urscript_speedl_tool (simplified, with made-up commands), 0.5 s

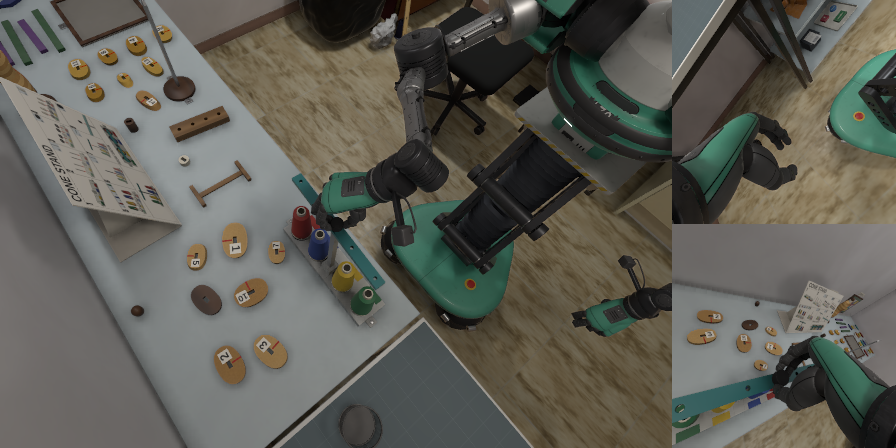R 51 641 289, 0 100 0, -100 0 10, 17, tips 14 31 124, 24 64 125, 6 63 125, -10 41 58, -21 41 53. L 762 982 193, 30 94 14, 86 -33 38, 30, tips 15 -24 124, 24 -69 125, 7 -69 126, -10 -40 66, -22 -39 59. Base. Camera 1698, 7 91 41, 100 -7 0

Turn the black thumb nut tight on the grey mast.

right: speedl(in_tool([-0.001, -0.001, -0.001, 0.00, 0.00, 0.09]), a=5)
right: rq_move(247)
right: set_thumb([-0.002, -0.018, 0.008])
right: set_index([0.002, 0.012, 0.005])
right: set_middle([0.001, 0.009, 0.003])
right: set_ring([-0.002, 0.003, -0.004])
right: set_little([0.000, 0.000, 0.000])
left: speedl(in_tool([0.000, 0.000, 0.000, 0.00, 0.00, 0.00]), a=5)
left: rq_move(173)
left: set_thumb([0.000, 0.000, 0.000])
left: set_index([0.000, 0.000, 0.000])
left: set_middle([0.000, 0.000, 0.000])
left: set_ring([0.000, 0.000, 0.000])
left: set_little([0.000, 0.000, 0.000])
set_base([0.000, 0.000, 0.000])
